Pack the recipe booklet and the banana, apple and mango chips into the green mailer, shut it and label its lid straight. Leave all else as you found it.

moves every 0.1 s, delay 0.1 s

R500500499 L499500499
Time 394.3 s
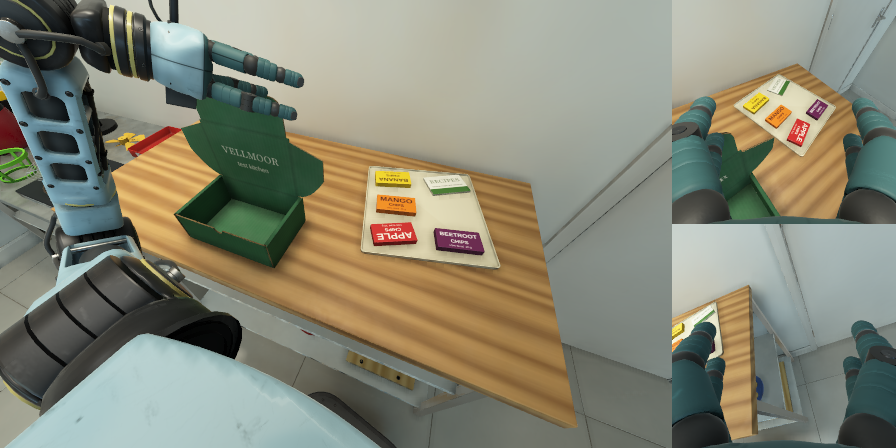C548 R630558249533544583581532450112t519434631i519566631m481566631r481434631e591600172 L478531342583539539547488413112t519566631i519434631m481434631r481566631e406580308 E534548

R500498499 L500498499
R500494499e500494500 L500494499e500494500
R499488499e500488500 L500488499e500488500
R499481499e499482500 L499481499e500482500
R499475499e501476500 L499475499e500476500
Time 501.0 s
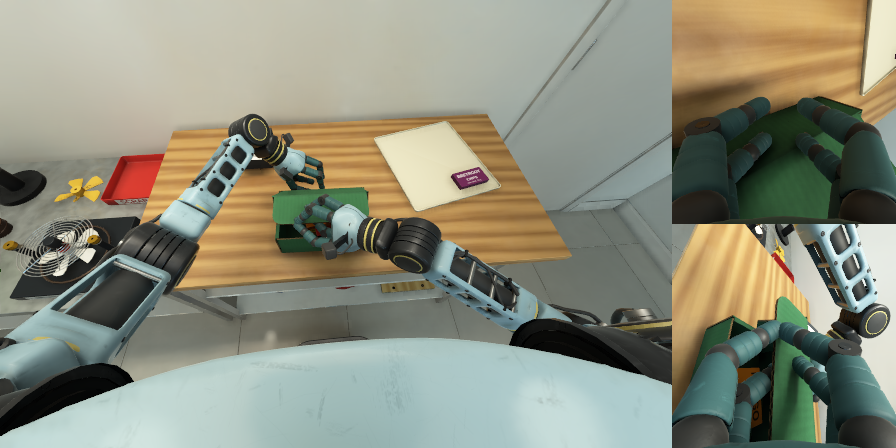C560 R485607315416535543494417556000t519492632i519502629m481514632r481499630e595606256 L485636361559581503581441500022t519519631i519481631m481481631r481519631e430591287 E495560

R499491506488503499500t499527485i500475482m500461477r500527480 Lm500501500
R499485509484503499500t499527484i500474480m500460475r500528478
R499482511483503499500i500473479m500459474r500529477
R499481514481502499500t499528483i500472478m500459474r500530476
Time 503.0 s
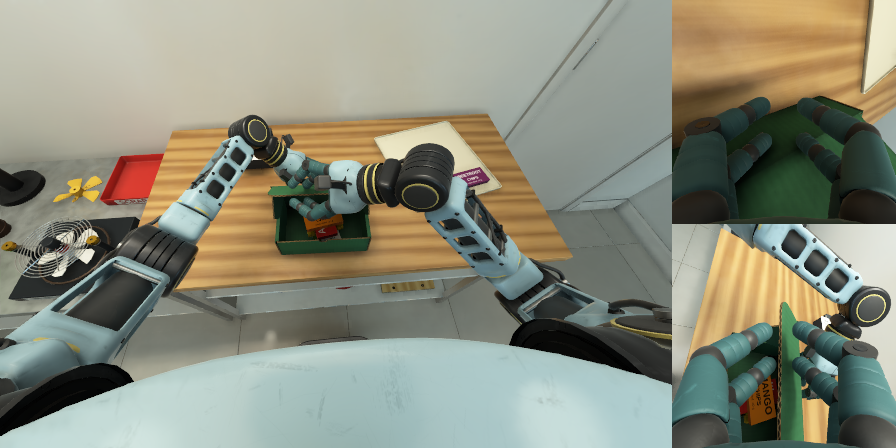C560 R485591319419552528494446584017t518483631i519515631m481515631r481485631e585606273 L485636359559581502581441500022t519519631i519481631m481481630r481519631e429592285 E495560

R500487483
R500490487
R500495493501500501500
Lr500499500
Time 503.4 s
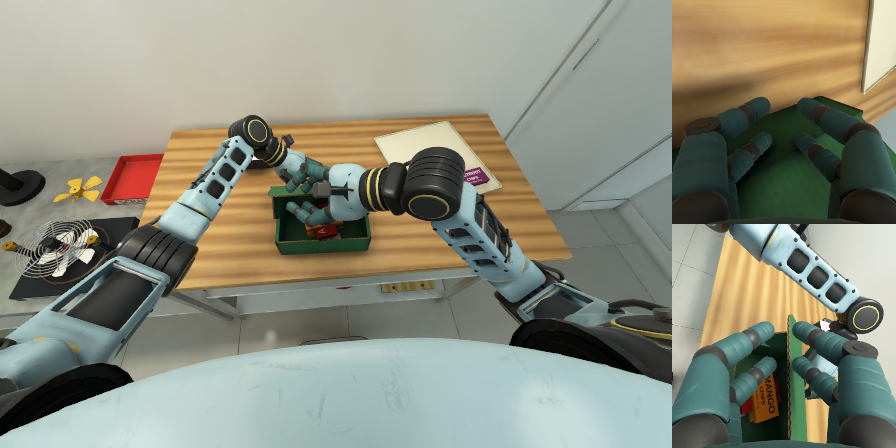C560 R485587314419551529495445583015t518484631i519515631m481515631r481485631e585606274 L485636359559581502581441500022t519519631i519481631m481481631r481519631e429592285 E495560

hold
hold
R500499500499500500500t500506500i500495500m500495500r500505500
R499498501497500499500
R499497502496500499500t500506500i500495500m500495500r500505500 Lr500500499
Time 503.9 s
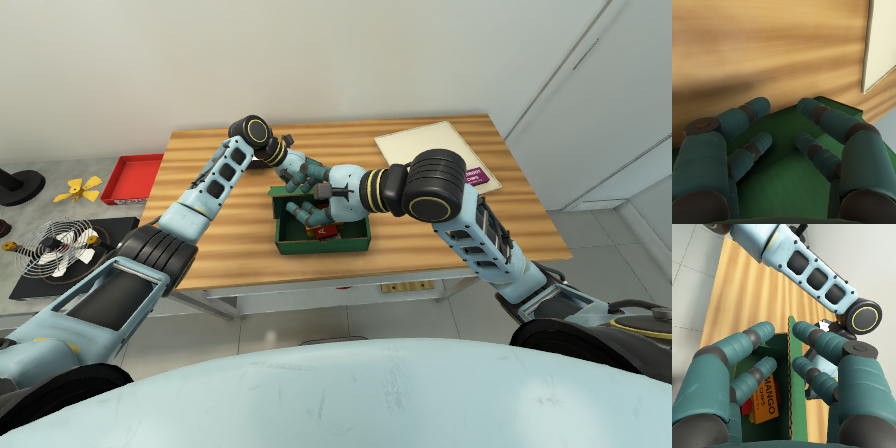C560 R485587313419551529495444583013t518485631i519514631m481515631r481485631e585606273 L485636359559581502581441500022t519519631i519481631m481481631r481518631e429592285 E495560

R499498502496500499500t500506500i500495500m500495500r500505500
R499498501497500500500t500506500i500495500m500495500r500505500
Ri500495500m500495500r500505500
Ri500499500m500499500r500501500
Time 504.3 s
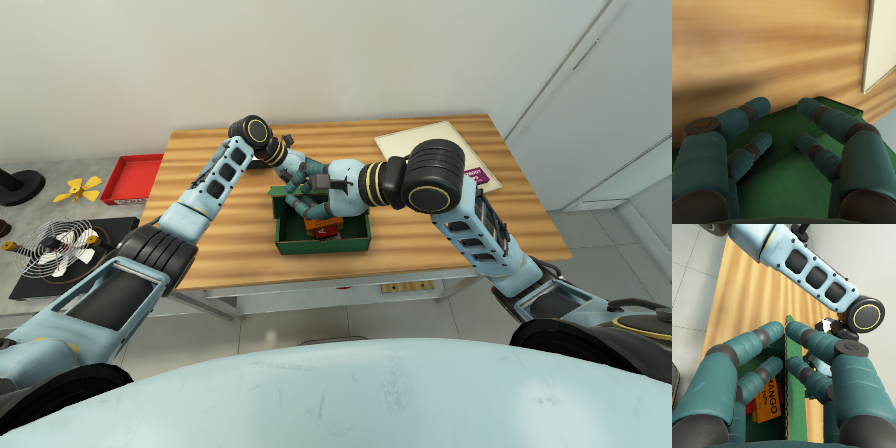C560 R485586314419553527495448585000t518493632i519508631m481509631r481492631e583605275 L485636359559581502581441500022t519519631i519481631m481481631r481519631e429592285 E495560

Rt500505498i500494498m500494498r500505498 Lr500500501
Ri500493497r500506497 Lr500501501
Rr500506498
R500503500t500504498
R500508502501500500500r500505498
R500513502502500500500
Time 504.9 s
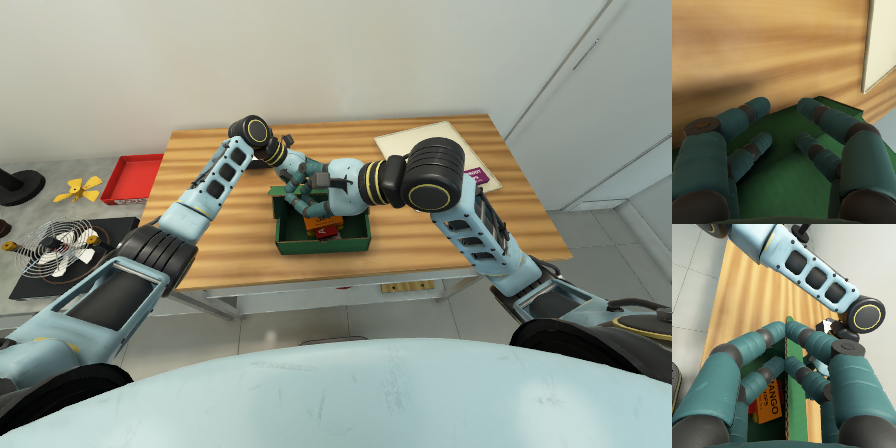C560 R485586315419553527495449586000t518495632i519507631m481506631r481494631e583605275 L485636359559581502581441500022t519519631i519481631m481481631r481519631e429592285 E495560

R500517498503500500500
R500520494505500500500i500494497
R500522493507500500500m500497498r500503498
R500523495510501501500
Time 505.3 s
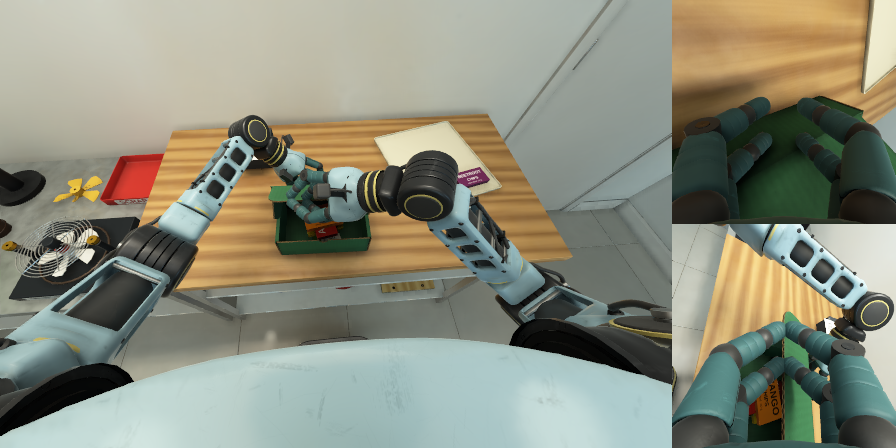C560 R485591315419552528495446584000t518495631i519507631m481505630r481495630e585606272 L485636359559581502581441500022t519519631i519481631m481481631r481519631e429592285 E495560

R500524498513501501500i500495498m500499499r500502499
R500525501515500501500t500503498m500500499r500502499
R500525502517500501500m500501499r500501498
R500524504518500501500r500501499 Lr500500499
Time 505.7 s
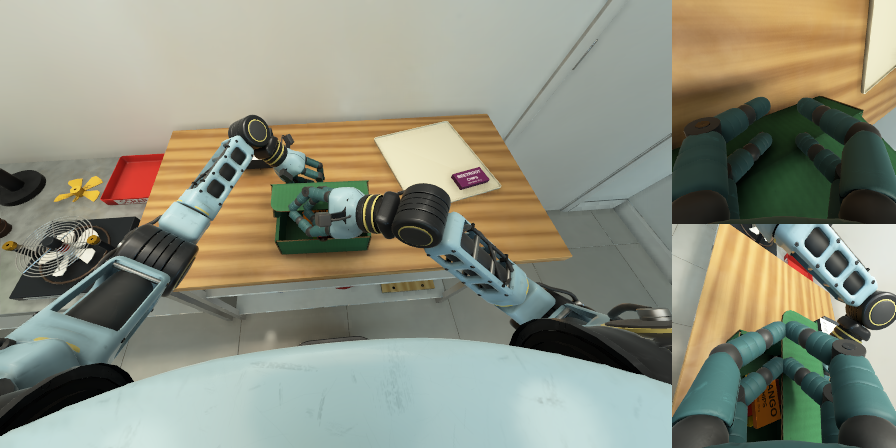C560 R485599314419547535496435576000t518495631i519508631m481505630r481494630e590608263 L485636360559581502581441500022t519519631i519481631m481481631r481519631e429592286 E495560

R500524504519500501500
R500523506519500500500
R500523507519500500500t500503499i500496498
R500519506516500500500r500501499
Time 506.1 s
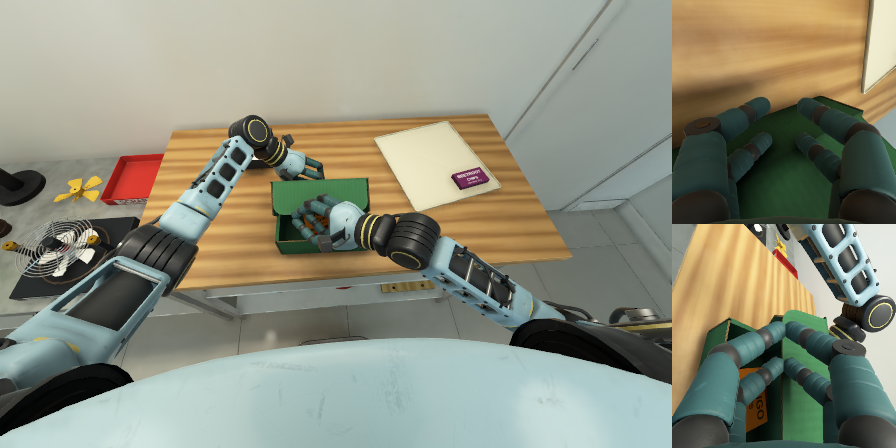C560 R484606315418537544496421561000t518495631i519508631m481506629r481493630e594607256 L485636360559581502581441500022t519519631i519481631m481481631r481519631e429592286 E495560

Rt500502499
hold
Lr500500501
hold
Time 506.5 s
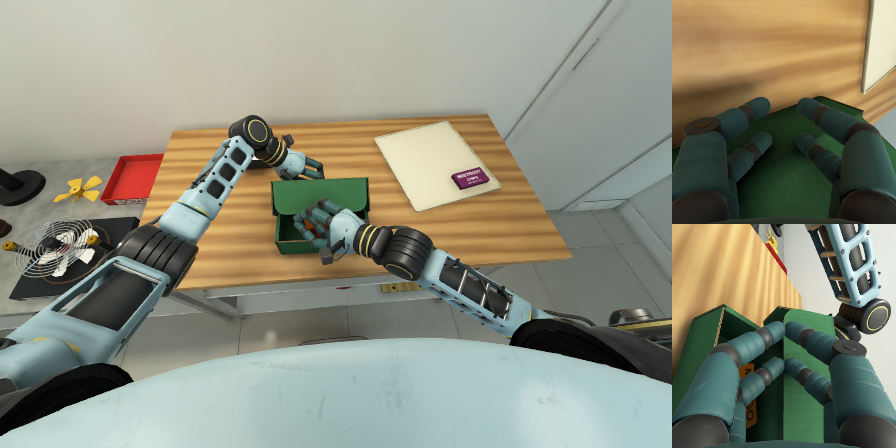C560 R484611317418530548497413549000t518495631i519508631m481507629r481493630e595607252 L485636360559581502581441500022t519519631i519481631m481481631r481519630e429592285 E495560

Rr500502500
R500499499
R500492497493501500500
R500483494485501500500m500497500r500502499
R500477492478501499500r500503499
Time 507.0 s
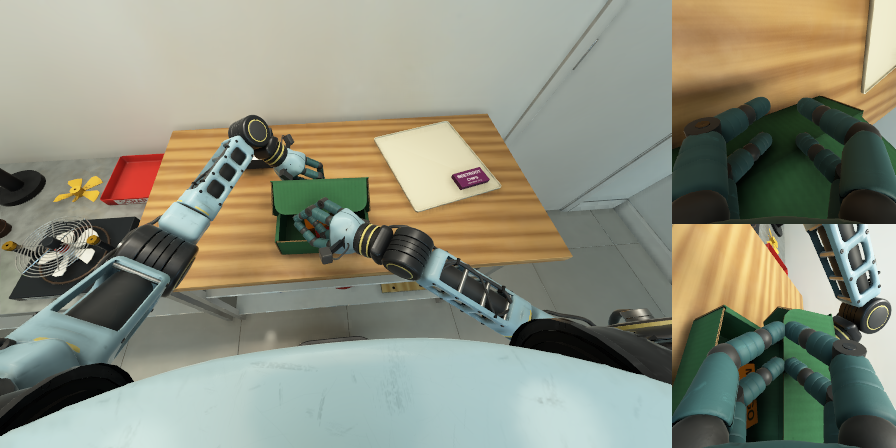C560 R484610317418532548497415552000t518495631i519507631m481507629r481493630e595607252 L485636360559581502581441500022t519519631i519481631m481481631r481519631e429592285 E495560

R500474492476500499500
R500474494476500499500
R500473496476500499500t500502499m500497499
R500474499476500499500i500497498
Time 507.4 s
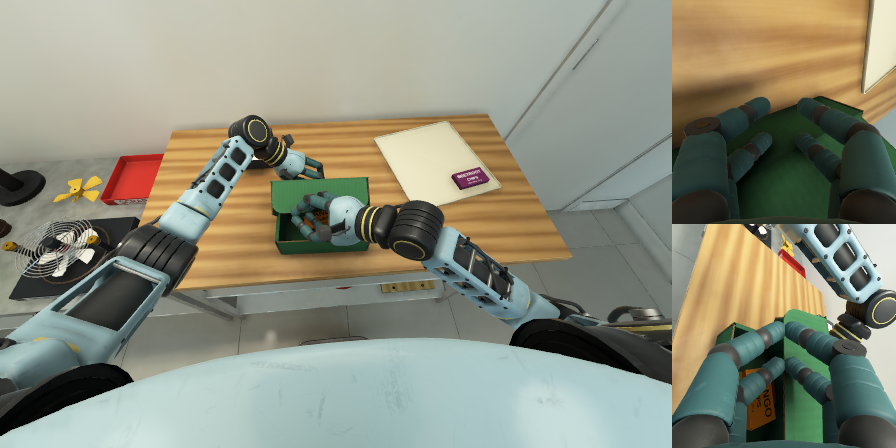C560 R485602314419545538496432573000t518495631i519507631m481507630r481494630e591608259 L485636359559581502581441500022t519519631i519481631m481481631r481519631e429592285 E495560

R499473501476499499500
R499471503476499499500t500495500i500504500m500504500r500496501
R499468505476500498500t500481501i500517501m500516501r500483501 Lr500500499
R499468507478500498500t500474500i500525501m500524501r500475501
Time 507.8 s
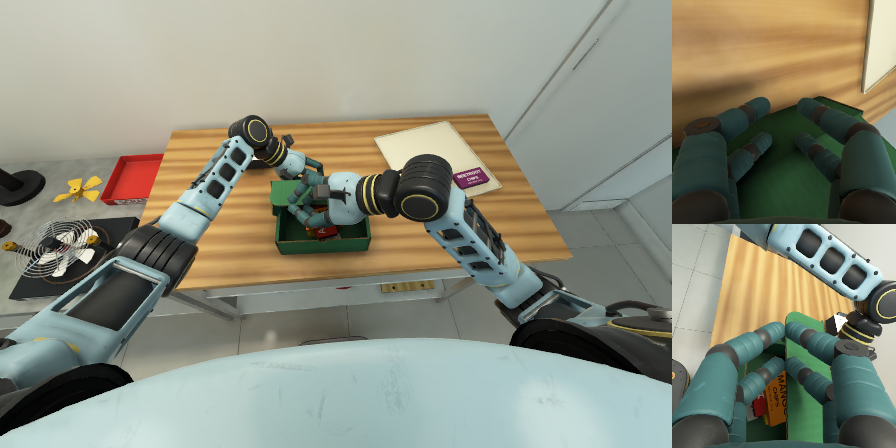C560 R485593315420555523495456590001t518492631i519509630m481509630r481492630e585607271 L485636359559581502581441500022t519519631i519481631m481481631r481519631e429592285 E495560

R499472510480500498500t500478500m500522501
R499483516484500499500m500514500
R499493522488500499500t500496500m500506500
R499502527491500498500i500501500
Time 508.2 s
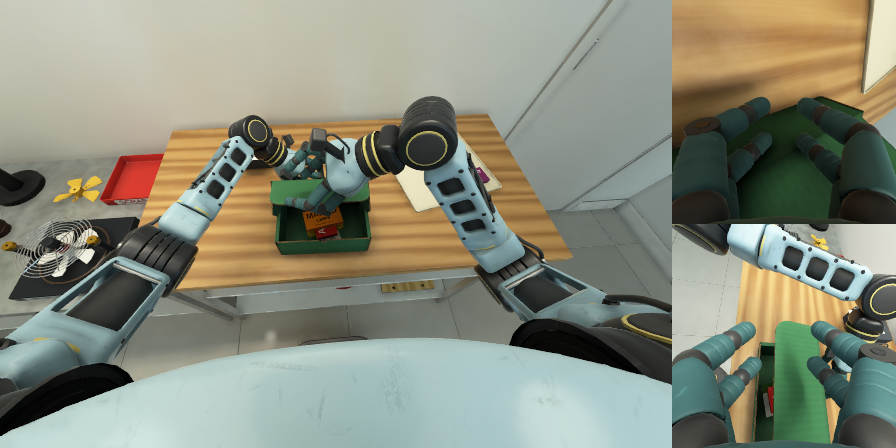C560 R484585318421560511495476597047t518468631i519531632m481530631r481470631e577603283 L485636359559581502581441500022t519519631i519481631m481481631r481519631e429592285 E495560

R499506529492501498500
R498507530492501498500t500501500 Lr500500501
R498507528493501498500
R499505520i500499500m500499500r500501500
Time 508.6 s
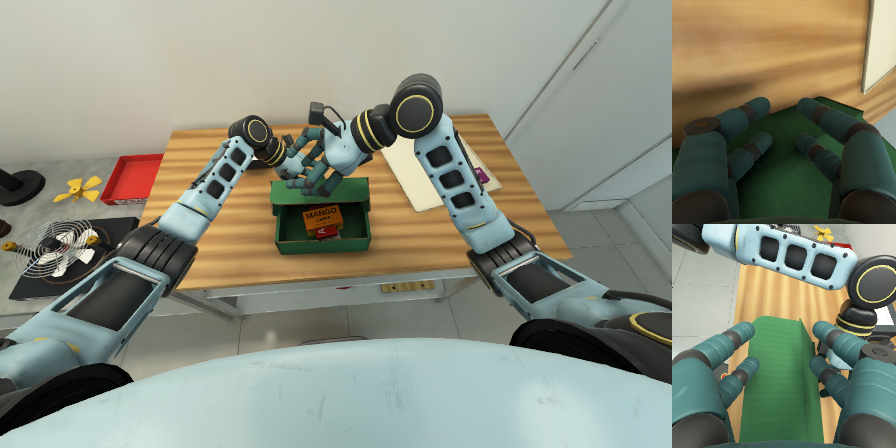C560 R484587329422563503494488599049t518468631i519532632m481532631r481468631e573600288 L485636359559581502581441500022t519519631i519481631m481481631r481519631e429592285 E495560

R499502509498500499500t500501500
hold
hold
hold
hold
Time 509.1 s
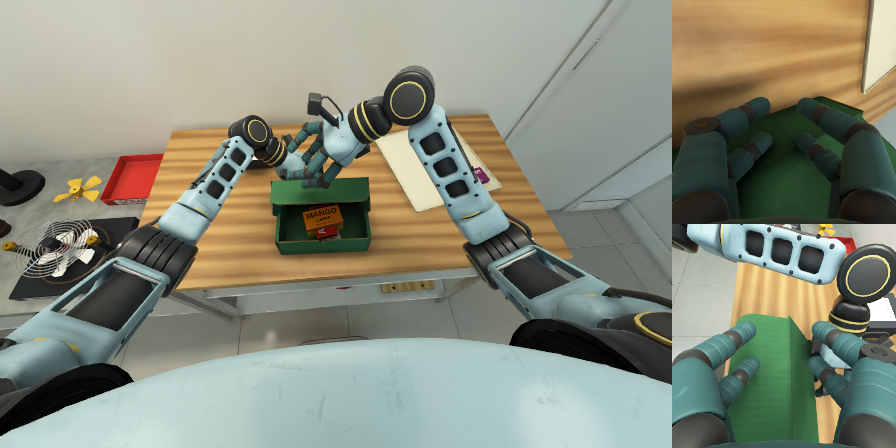C560 R483588333423564501494492599047t518469631i519532632m481531631r481469631e571598291 L485636359559581502581441500022t519519631i519481631m481481631r481519631e429592285 E495560

R501506497
R501513495499500500500t500499500i500501500m500501500r500499500
R501517492501500500500 Lr500499499
R500519491504500500500
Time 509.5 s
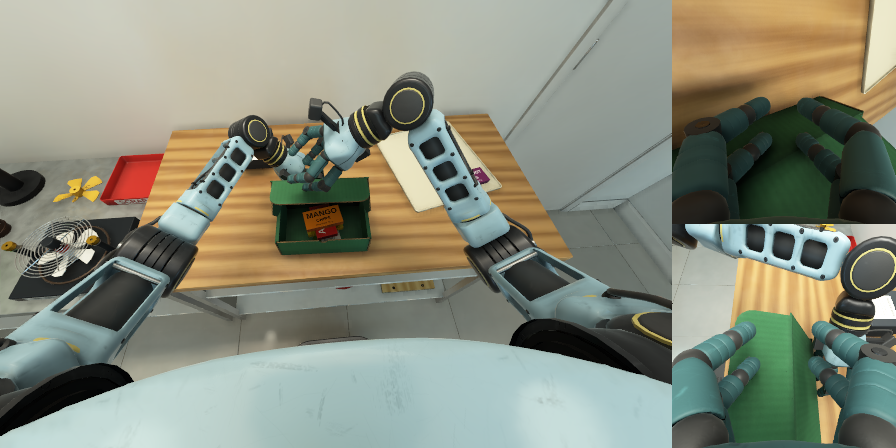C560 R484590332423564501494492600047t518468631i519532632m481531631r481469631e572599290 L485636359559581502581441500022t519519631i519481631m481481631r481519631e429592285 E495560

R500519489511500501500
R501521487516500501500
R501522485517500501500
R501522485515500500500
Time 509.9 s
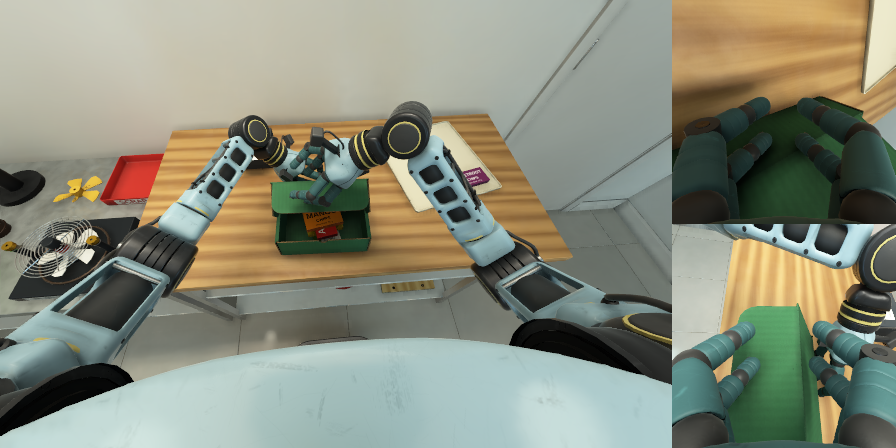C560 R484597329422562509495479598048t518468631i519532632m481532631r481469631e575603284 L485636359559581502581441500022t519519631i519481631m481481631r481519631e429592285 E495560

R500522486512500500500r500498500
R500523487511500500500
R500524490512500501500 Lr500501500
R500525491512500501500t500501500i500499500m500499500
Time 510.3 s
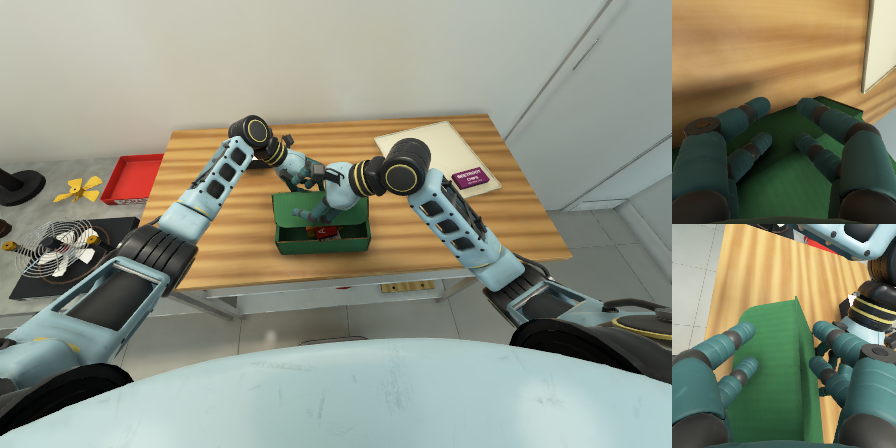C560 R484604325422561517495467594048t518468631i519532632m481532631r481467631e580607275 L485636359559581502581441500022t519519631i519481631m481481631r481519631e429592285 E495560

R500525493513500501500t500505499i500492498m500493498r500507499
R500526494513500500500t500510497i500484496m500484496r500516497 Lr500500501
R500526495514500500500t500515496i500477493m500477493r500524494
R501526496512500500500t500498501i500504501m500503501r500500501
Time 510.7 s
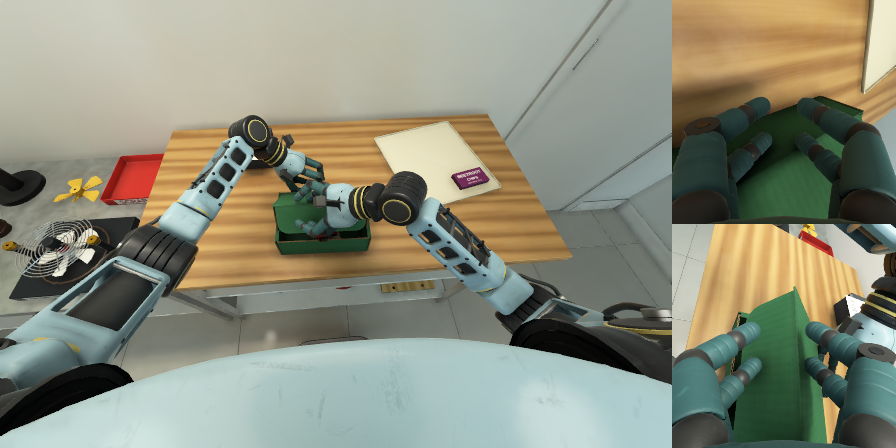C560 R484612323422557526495453588038t518472630i519526630m481527630r481470630e584609267 L485636360559581502581441500022t519519631i519481631m481481631r481519631e429592285 E495560

R501527498505500500500t500493502m500508502r500497501
R501526501498500500500m500511503r500494502
R500518502495500500500m500508501 Lr500501500
Lr500501500
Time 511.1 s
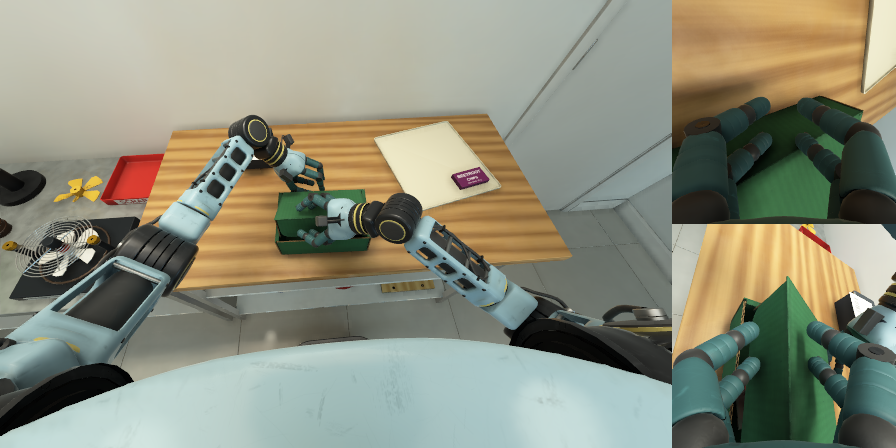C560 R484621322421554530495446584040t518471631i519527631m481530631r481469631e587610262 L485636360559581502581441500022t519519631i519481631m481481631r481519631e429592286 E495560

hold
Rm500499500
Rm500497500r500503500
Rm500496500r500504499
R500499499498500500500m500495500
R500497496495500500500m500495500r500505499
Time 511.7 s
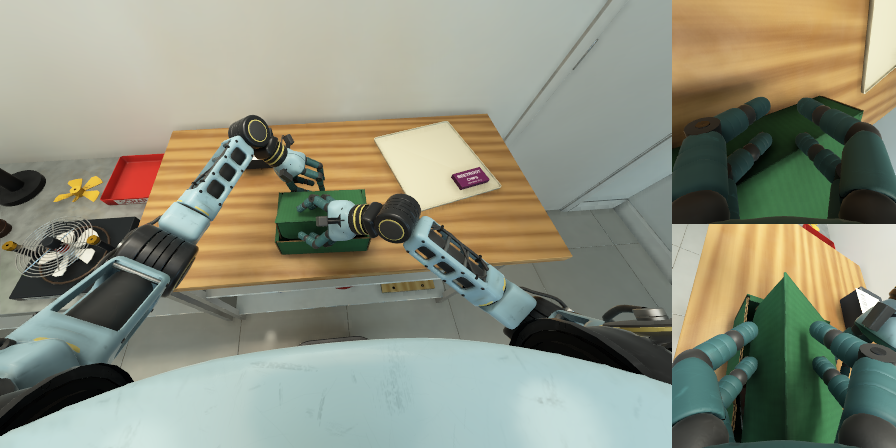C560 R484623322422555529495449586043t518470631i519530631m481535631r481467632e587610261 L485636360559581502581441500022t519519631i519481631m481481631r481519631e429592285 E495560

R500495494493500500500t500489500i500511500m500506500r500493499
R500495492492500500500m500507499r500492499 Lr500500499
R500497491494500500500i500510500m500507499r500492499
R500500490t500496500m500503500r500496500
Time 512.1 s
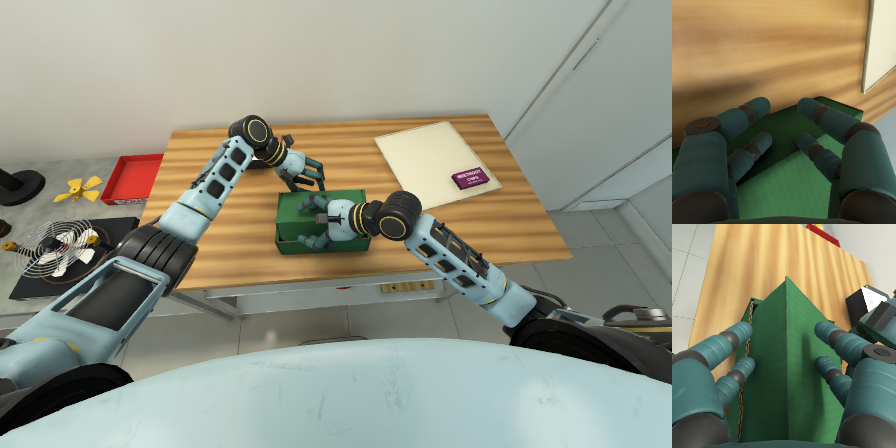C560 R484622321422557526495453588053t518465631i519534631m481538632r481464631e586610262 L485636359559581502581441500022t519519631i519481631m481481631r481519631e429592285 E495560

R501504490
R501506490m500499500r500500501
R501509490501500500500t500497500i500504500m500501500r500498500
R500512489502500500500t500497500 Lr500500501
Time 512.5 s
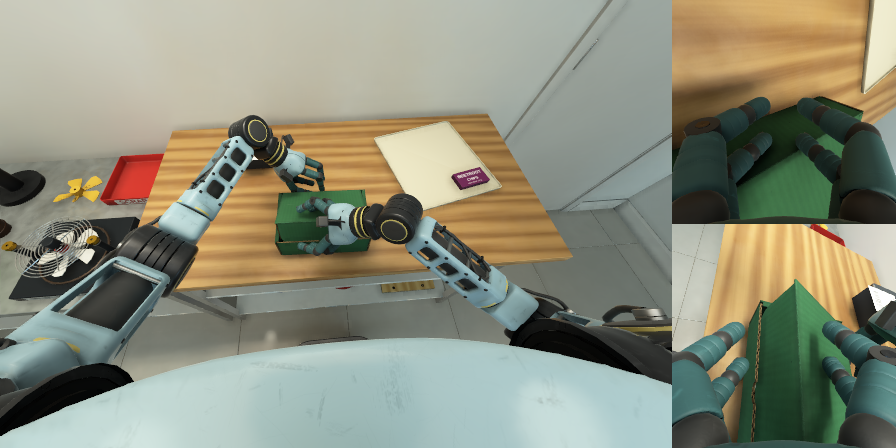C560 R484622318422558523495457590066t518459631i519541631m481545631r481458631e587610260 L485636359559581502581441500022t519519631i519481631m481481631r481519630e429592285 E495560

R500516489503500500500i500503500m500496500r500498500
R500520490503500499500m500492501
R500521492503500500500m500491501e501502486
R500521493504500500500m500490501
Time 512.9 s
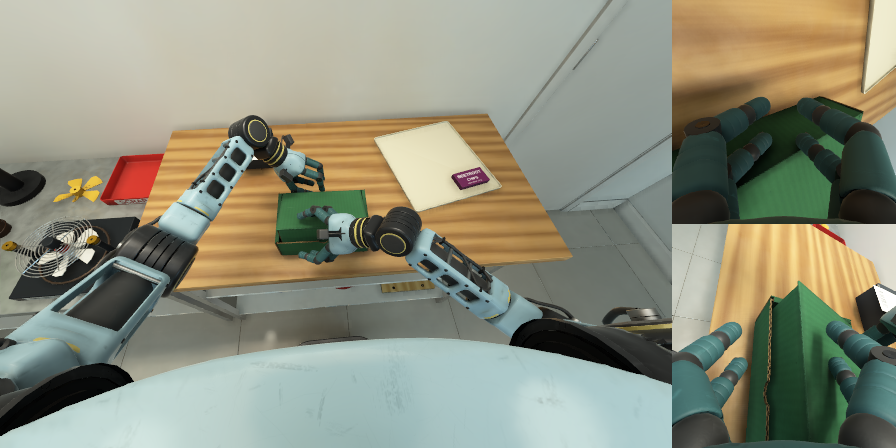C560 R485627315422557525495454589072t518456631i519544631m481550630r481456631e588610256 L485636359559581502581441500022t519519631i519481631m481481631r481519631e429592285 E495560

R500519494m500489501
R500516496502500500500m500489500
R500513497m500489500
hold
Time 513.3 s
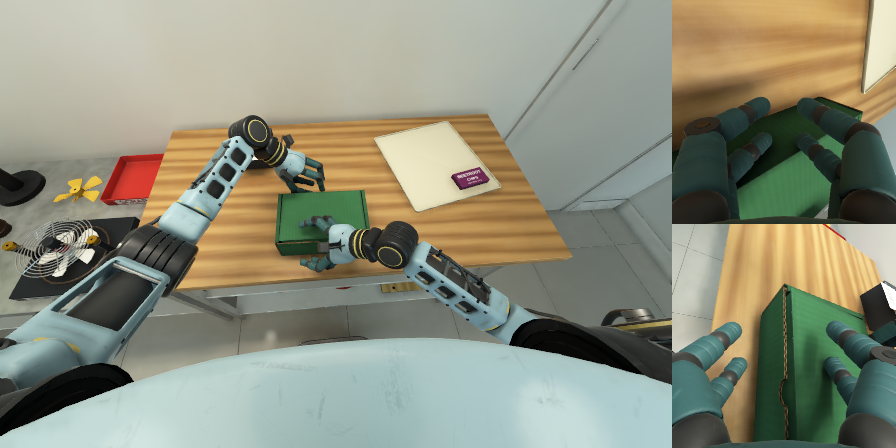C560 R485633313422556527495450587072t518456631i519544631m481547631r481456631e589610252 L485636359559581502581441500022t519519631i519481631m481481631r481519631e429592285 E495560

R500503499
hold
hold
R500496499 L492492506501501501500t500503500i500497500m500497500r500503500
R500490499 L481485512503502501500
